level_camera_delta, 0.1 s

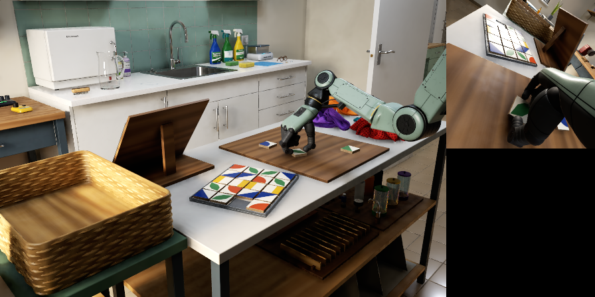R 246 471 1306, 0 100 0, -92 0 -40, 25, tips 22 24 130, 23 85 130, 8 52 87, -13 48 78. Base. Camera 488, -1 32 95, 100 2 0

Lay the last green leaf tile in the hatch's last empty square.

R495479492500502500485t501504498i500495500m500500496r500500496 B500500500
